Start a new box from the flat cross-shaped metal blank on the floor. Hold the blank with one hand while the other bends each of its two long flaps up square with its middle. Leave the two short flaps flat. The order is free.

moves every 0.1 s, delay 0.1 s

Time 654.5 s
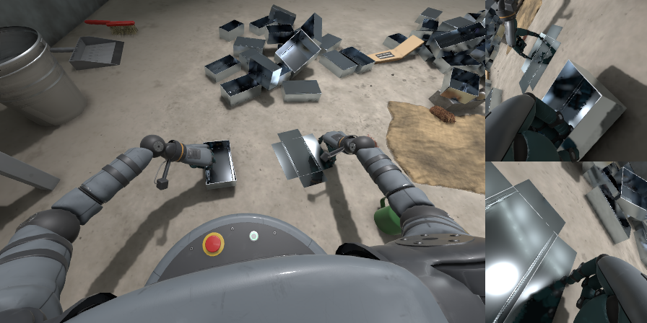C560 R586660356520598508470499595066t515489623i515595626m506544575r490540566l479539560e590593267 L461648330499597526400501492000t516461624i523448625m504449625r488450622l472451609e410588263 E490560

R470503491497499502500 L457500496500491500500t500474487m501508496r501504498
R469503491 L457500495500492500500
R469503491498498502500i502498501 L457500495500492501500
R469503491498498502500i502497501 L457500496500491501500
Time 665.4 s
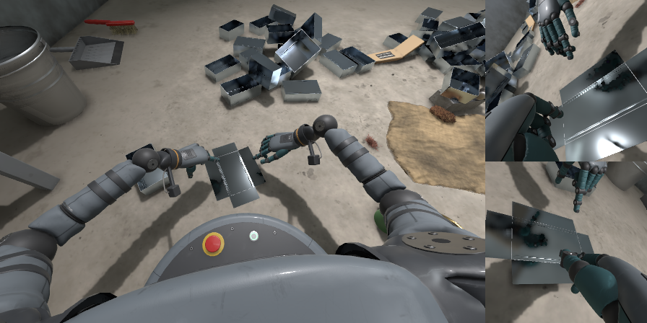C560 R529644335501600499402501521000t550591590i529624615m505563615r487577619l465591604e583594276 L463644327505598517416513447070t515512623i515396624m506457574r490460566l478461560e404588254 E490560

hold
Rt498498500i500499500m500500493
Rt500498499i500501499m500501495r500501494l501501495
hold
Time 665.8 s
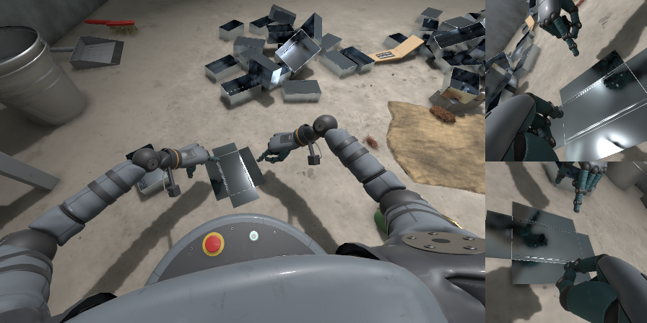C560 R529644335501600499402501521000t533579596i529609623m505539568r491536563l478537556e583594276 L463644327505598517416513447070t515512623i515396624m506457574r490460566l478461560e404588254 E490560

Ri500503498l500500499 Lt500498501i500501500
R500501500 L500501500500500499500t500489501i500506501
R500502500 L501503500501500498500t501485501i500511501
R500504500 L501505500501500498500i500509500
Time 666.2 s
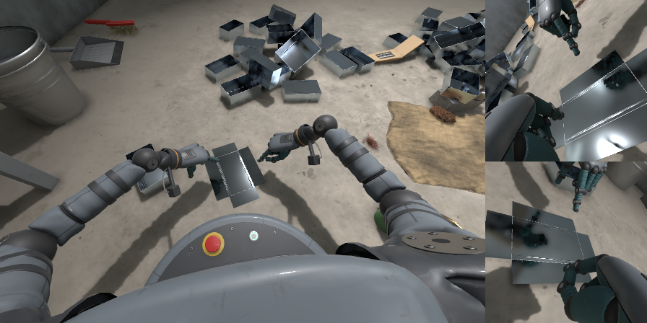C560 R529645336501600499402501521000t533578595i528607624m505540564r490537558l478538554e583594276 L463644327505598517416513447065t515510624i515401626m506457574r490460566l478461560e404588254 E490560

R500505500501500500500 L501506500501500498500t500493500i500505498
R500506499 L502506500501500497500i500507490
R500506499 L502506500501500497500t499500497i500510483
R500505500 L502506501502500497500t500495493i501510484
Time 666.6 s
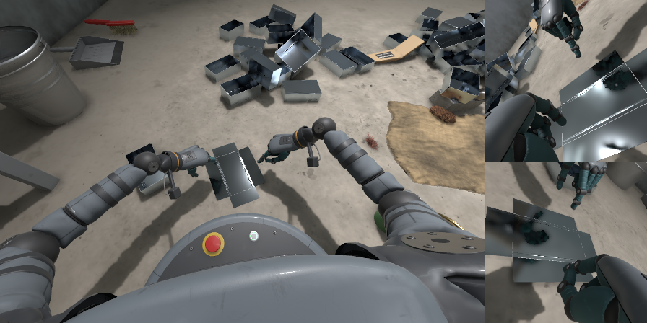C560 R529647335501600500402501521000t533578595i528607624m505540564r490537558l478537554e583595276 L464646327509598518417517447046t515496625i515413623m506457574r490460566l478461560e405589253 E490560

R500505501 L502507501502500497500t501489486i500503493
R500505500 L501507500501500497500t501490484i501504497
R500505500 L501507500501500497500t500492491i500500499
R500506500 L502506501501500498500t499498503i501506498m500500499r500500499l501500499
